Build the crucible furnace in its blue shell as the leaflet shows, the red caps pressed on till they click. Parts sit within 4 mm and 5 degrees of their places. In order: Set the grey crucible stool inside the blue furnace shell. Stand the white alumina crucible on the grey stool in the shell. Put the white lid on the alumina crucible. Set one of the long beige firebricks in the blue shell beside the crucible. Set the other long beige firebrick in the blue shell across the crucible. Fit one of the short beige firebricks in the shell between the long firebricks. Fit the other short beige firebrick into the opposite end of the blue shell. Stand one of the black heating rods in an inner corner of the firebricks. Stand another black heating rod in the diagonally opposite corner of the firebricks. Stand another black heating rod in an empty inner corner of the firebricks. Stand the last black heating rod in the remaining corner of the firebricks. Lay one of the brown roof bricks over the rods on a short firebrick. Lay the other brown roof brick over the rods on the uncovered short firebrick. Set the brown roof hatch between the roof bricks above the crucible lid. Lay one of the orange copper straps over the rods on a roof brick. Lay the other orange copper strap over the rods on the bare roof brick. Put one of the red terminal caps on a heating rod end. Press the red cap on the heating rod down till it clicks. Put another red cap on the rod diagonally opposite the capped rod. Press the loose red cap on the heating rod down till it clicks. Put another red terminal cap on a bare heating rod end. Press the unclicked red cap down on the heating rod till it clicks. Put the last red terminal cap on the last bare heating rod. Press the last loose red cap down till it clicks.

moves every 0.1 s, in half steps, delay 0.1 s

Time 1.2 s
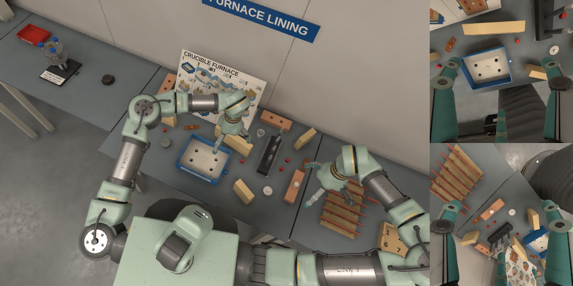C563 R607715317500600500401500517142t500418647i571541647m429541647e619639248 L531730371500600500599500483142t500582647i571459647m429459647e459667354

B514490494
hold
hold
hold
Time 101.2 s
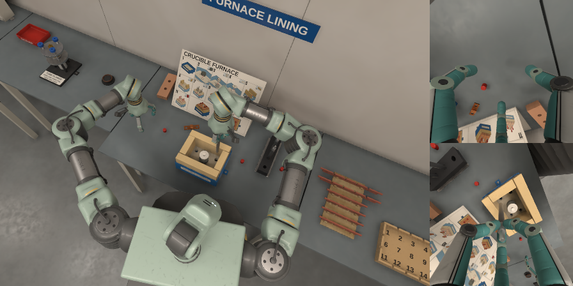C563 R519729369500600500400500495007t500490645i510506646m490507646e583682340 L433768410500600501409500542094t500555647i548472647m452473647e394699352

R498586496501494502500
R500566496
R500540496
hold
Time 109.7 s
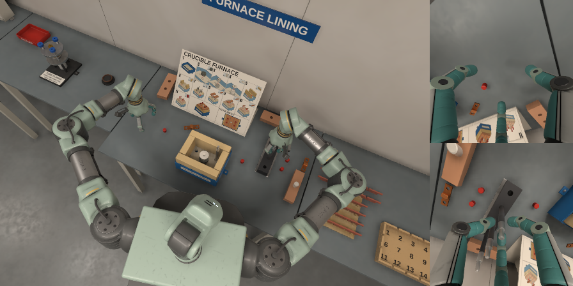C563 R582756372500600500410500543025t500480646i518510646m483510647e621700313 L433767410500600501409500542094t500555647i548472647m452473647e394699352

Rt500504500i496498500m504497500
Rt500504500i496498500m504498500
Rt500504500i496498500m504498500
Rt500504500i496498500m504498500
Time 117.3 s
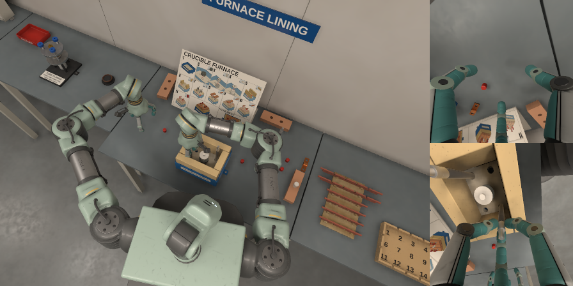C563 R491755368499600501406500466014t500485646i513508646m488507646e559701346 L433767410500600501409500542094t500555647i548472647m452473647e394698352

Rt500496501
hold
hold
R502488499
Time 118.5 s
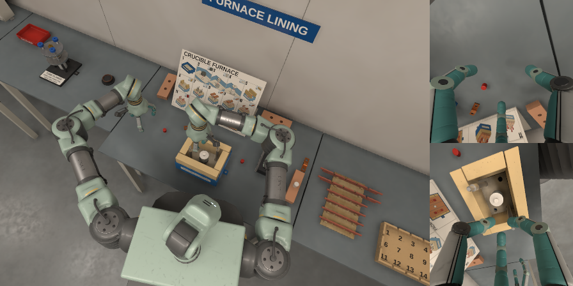C563 R502742370499600501405500470026t500479646i518510646m482511646e569691345 L433767410500600501409500542094t500555647i548472647m452473647e394698352

R642496519499522498500
R642496519499524498500
R642496519499524498500
R645496520500526500500e591506454
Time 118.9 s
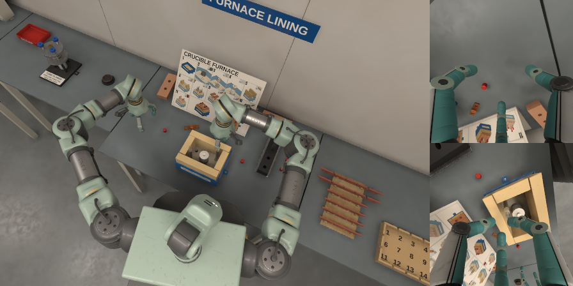C563 R525741373500600501402500482026t500479646i518510646m482511646e587690340 L433767410500600501409500542094t500555647i548472647m452473647e394698352

R645496520500526500500
R645496520500526500500
R643498521499526498500
R643496521499524498500
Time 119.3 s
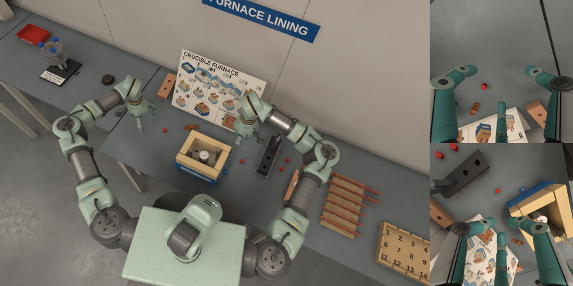C563 R547741377499600501400499496026t500479646i518510646m482511646e602691331 L433767410500600501409500542094t500555647i548472647m452473647e394698352

R642496519500524500500
R639496518500522500500
R633500519500518500500
R616504516500514500500
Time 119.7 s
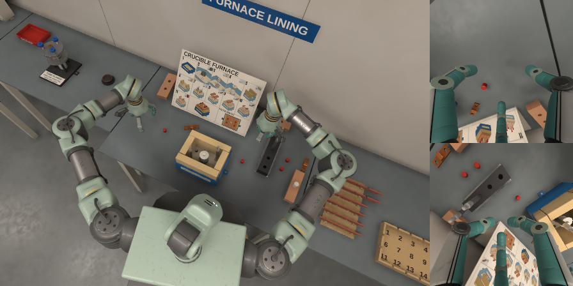C563 R570741380500600500400499509026t500479646i518510646m482511646e612690323 L433767410500600501409500542094t500555647i548472647m452473647e394698352

R590512512502512499500
R561512506
R532510502501504497500
hold
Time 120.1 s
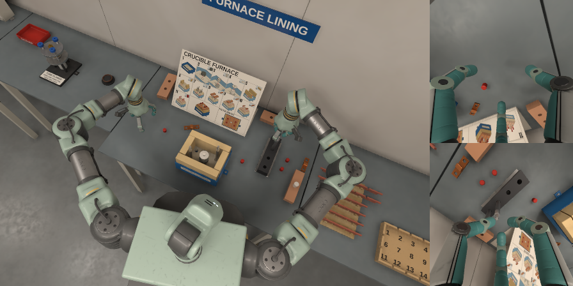C563 R586743383499600500401499516026t500479646i518510646m482511646e617690319 L433767410500600501409500542094t500555647i548472647m452473647e394698352

hold
hold
hold
hold
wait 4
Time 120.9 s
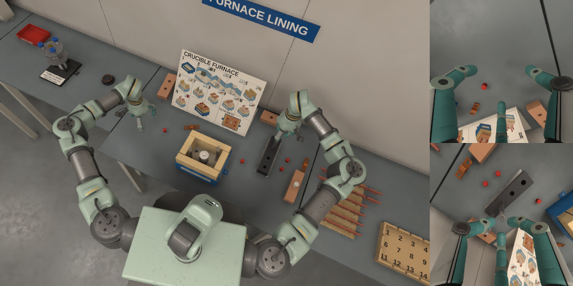C563 R588743383500600500401500517026t500479646i518510646m482511646e617690318 L433767410500600501409500542094t500555647i548472647m452473647e394698352

hold
R496498497
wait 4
R499516498
R496534497499502503500
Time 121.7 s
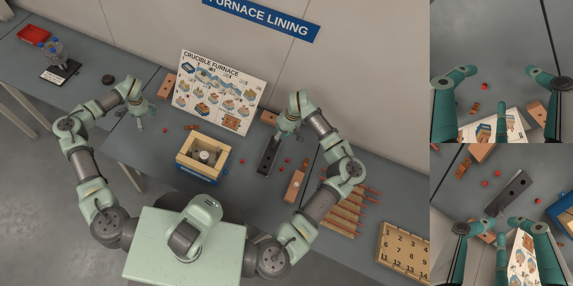C563 R587743383500600500401500517026t500479646i518510646m482511646e617690318 L433767410500600501409500542094t500555647i548472647m452473647e394698352

R496554497
R499560498
R499554498500500500500
R501542497
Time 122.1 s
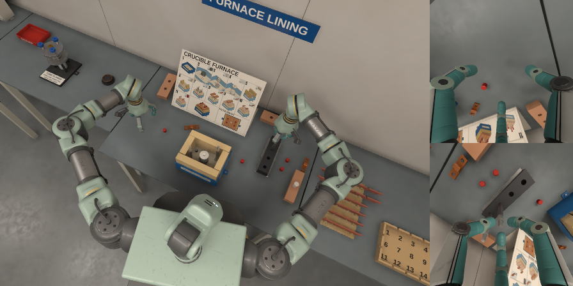C563 R587750383499600500402499518026t500479646i518510646m482511646e617694319 L433767410500600501409500542094t500555647i548472647m452473647e394698352

R501524497
R501510497
hold
hold
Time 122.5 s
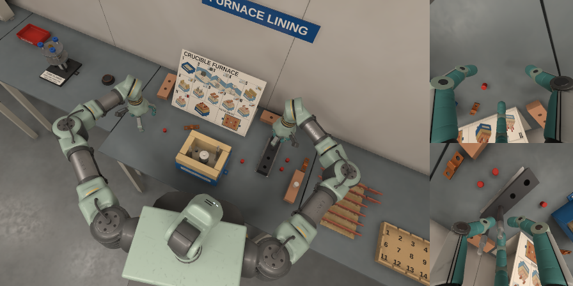C563 R587756383500600500402500517026t500479646i518510646m482511646e616698318 L433767410500600501409500542094t500555647i548472647m452473647e394698352

hold
Rt500505500i497498500m504498500
hold
Rt500505500i496498500m504498500
Rt500505500i496498500m504497500
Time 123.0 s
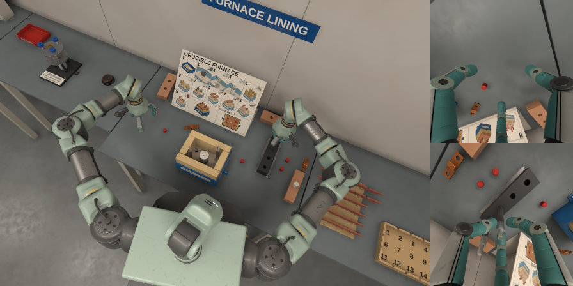C563 R587756383500600500402500518019t500483646i516509646m485509647e616698318 L433767410500600501409500542094t500555647i548472647m452473647e394698352

Rt500504500i496498500m504497500
Rt500505500i496498500m504497500
Rt500505500i496498500m505498500
Rt500504498i494497497m507497497
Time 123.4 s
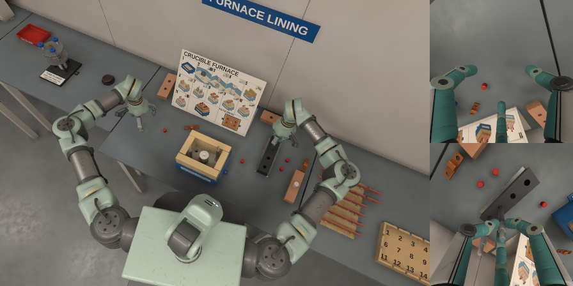C563 R587756383500600500402500518011t500488647i513507647m488507647e617698318 L433767410500600501409500542094t500555647i548472647m452473647e394698352

Rt500513492i482489488m519489487
Rt500522485i472483477m528483476
Rt500524484i470483475m530482474
Rm529483475
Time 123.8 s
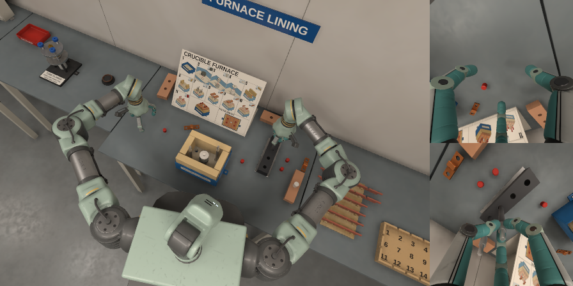C563 R587756383500600500402500518007t500490646i511506646m490506646e617698318 L433767410500600501409500542094t500555647i548472647m452473647e394698352

R499488498
R499470498
R499452498
R499436498
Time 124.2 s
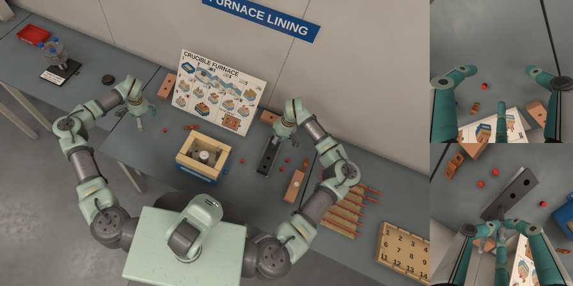C563 R587754383500600500402500518007t500490645i511506646m490506646e616697318 L433767410500600501409500542094t500555647i548472647m452473647e394698352

R498424496500498500500
R496410497500494500500
R487396495500486500500
R471382496500478500500
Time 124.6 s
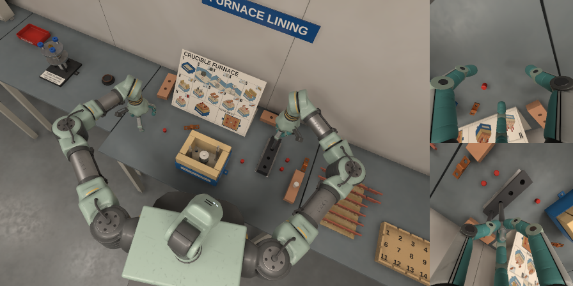C563 R587742383500600500401500516007t500490645i511506646m490506646e616691319 L433767410500600501409500542094t500555647i548472647m452473647e394698352

R446386493500470500500
R414404492500466500500
R388434489500462500500
R370464489500460500500
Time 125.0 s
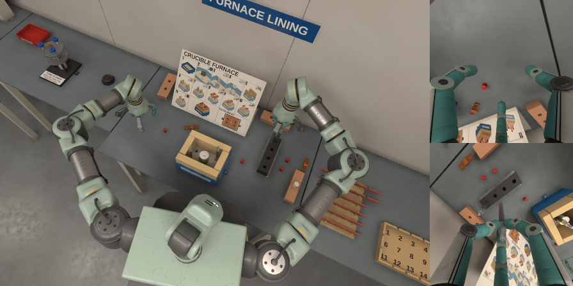C563 R578726382500600500400500500007t500490645i511506646m490506646e613679321 L433767410500600501409500542094t500555647i548472647m452473647e394698352

R362484489500458500500
R359494488500456500500
R357496488501456502500
R356496487501454502500
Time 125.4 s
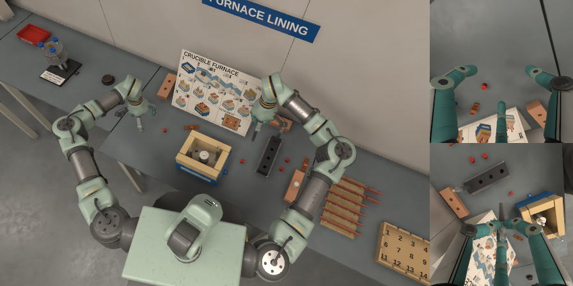C563 R556723381500600500403500477007t500490645i511506646m490506646e604676328 L433767410500600501409500542094t500555647i548472647m452473647e394698352

R357496488501454502500
R359498488500454500500
R359498488500456500500t500522485i470485476e394504548
R358498486500458500500e388506544
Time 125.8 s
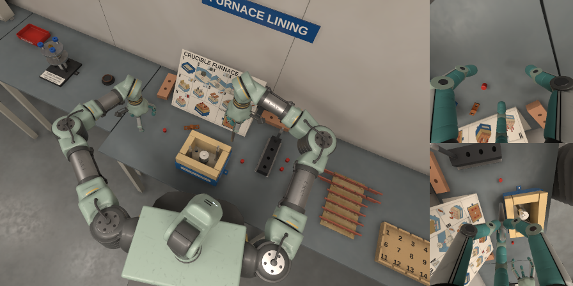C563 R533723380500600500411500454007t500490645i511506646m490506646e590675336 L433767410500600501409500542094t500555647i548472647m452473647e394698352

R359502488499458503500e387506538
R361510487501460502500
R375532489501464502500
R397564489501468502500
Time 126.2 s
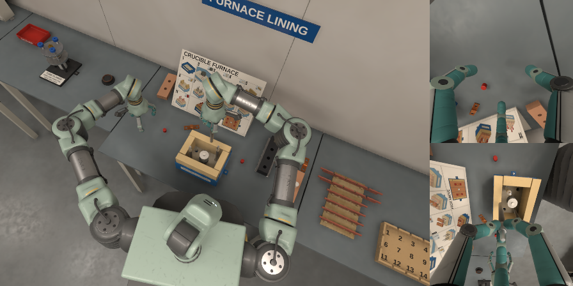C563 R510724379500600499424500435007t500490645i511506646m490506646e573675343 L433767410500600501409500542094t500555647i548472647m452473647e394698352

R429588492501474502500
R462596494501480502500
R485584496
R496568495
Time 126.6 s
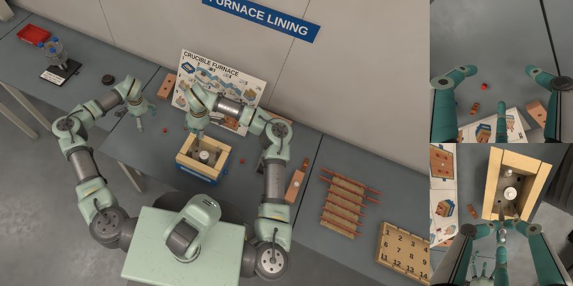C563 R499737378500600499434499425007t500490645i511506646m490506646e562682346 L433767410500600501409500542094t500555647i548472647m452473647e394698352

R500546496500498500500
hold
R501508497
hold
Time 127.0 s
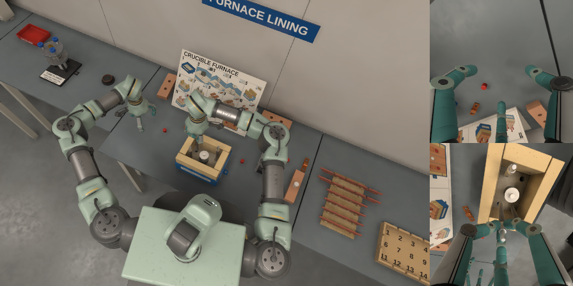C563 R498745378500600499436499423007t500490645i511506646m490506646e562688346 L433767410500600501409500542094t500555647i548472647m452473647e394698352

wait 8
R503496496
hold
hold
R501508506499500503500
R498518514496500506500
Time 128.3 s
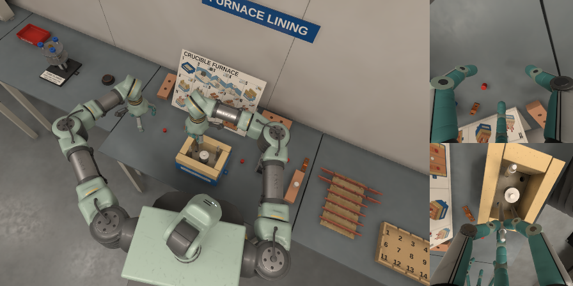C563 R498745378500600499436499423007t500490645i511506646m490506646e562689346 L433767410500600501409500542094t500555647i548472647m452473647e394698352

R496526515
R496526511
R500524504499500503500t500521487m530484475
R502524499
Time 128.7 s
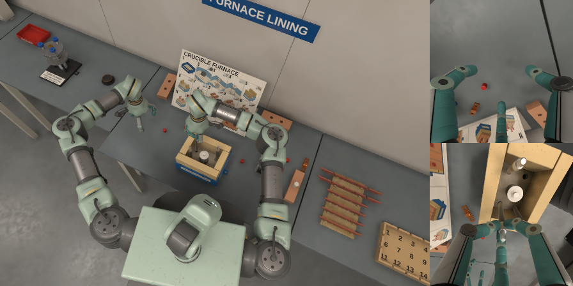C563 R498749380497600498436496423007t500490645i511506646m490506646e561692346 L433767410500600501409500542094t500555647i548472647m452473647e394698352

R502528499
R503530496
R503524496
hold
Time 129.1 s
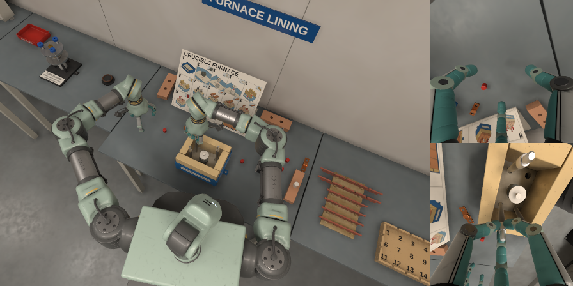C563 R497753380496600497436496424007t500490645i511506646m490506646e561695346 L433767410500600501409500542094t500555647i548472647m452473647e394698352

R501502497
hold
hold
Rt500511494i483492490m517491490
Rt500499500i499500500m501500500
